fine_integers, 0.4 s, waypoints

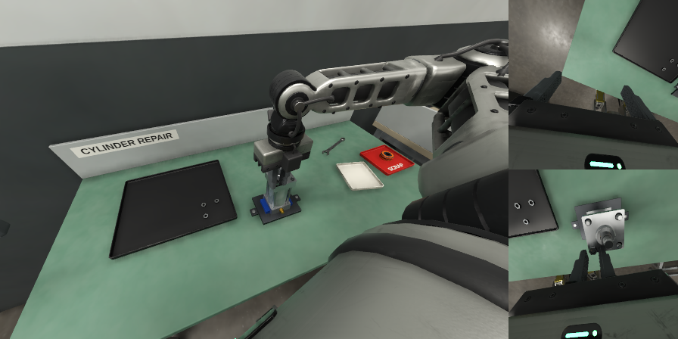R 307 -243 159, 0 0 -100, -15 -99 0, 20. L 395 257 253, 0 0 -100, 0 -100 0, 110. Base. Head -33 45. Camera 108 -44 475, 59 -39 -71, -54 -84 0
30741,-24273,15896,-31300,2416,17,2002,39465,25698,25255,31412,10,-5,11000,0,0,0,-5753,7838

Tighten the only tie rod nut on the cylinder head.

30763,-24273,15894,-31125,4016,8,277,39486,25681,25278,31413,10,3,11000,-3,-1,0,-5735,7837
